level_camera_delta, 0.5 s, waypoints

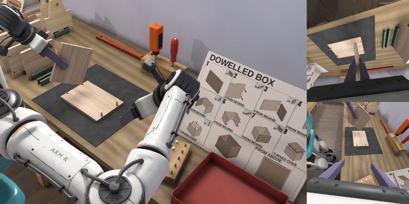R -31 628 691, -38 76 52, 80 0 60, 104. L -316 653 970, 44 84 33, -67 7 74, 12. Base. Camera 812, 1 65 76, 100 -1 0

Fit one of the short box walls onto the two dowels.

R500500500 L598525415537492469489 B500500500
